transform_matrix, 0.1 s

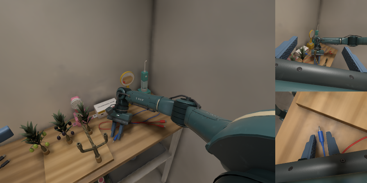R 496 -171 18, -34 45 -83, 81 59 -1, 25. L 396 98 392, 43 -90 -7, -90 -43 -4, 110. Base. Head -32 37. Camera 103 -46 585, 68 -43 -60, -53 -85 0
right matrix: -0.479 0.810 -0.337 0.496 0.673 0.586 0.452 -0.171 0.564 -0.010 -0.826 0.018; gripper: 0.025
left matrix: -0.010 -0.903 0.430 0.396 -0.082 -0.428 -0.900 0.098 0.997 -0.044 -0.069 0.392; gripper: 0.110
base: 0.000 0.000 0.000
head: -0.564 0.643

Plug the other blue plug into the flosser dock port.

right matrix: -0.480 0.810 -0.337 0.496 0.673 0.586 0.451 -0.171 0.563 -0.010 -0.826 0.012
